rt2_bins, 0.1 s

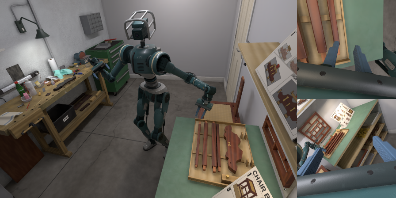R 396 -86 1220, 16 96 -23, 89 -24 -39, 110. L 33 575 913, 39 -10 -92, 18 -97 18, 33. Base. Camera 896 1084 1713, -52 -66 -54, -74 67 -10

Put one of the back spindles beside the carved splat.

0 128 128 128 128 128 128 0 128 128 128 128 128 128 179 133 125 122
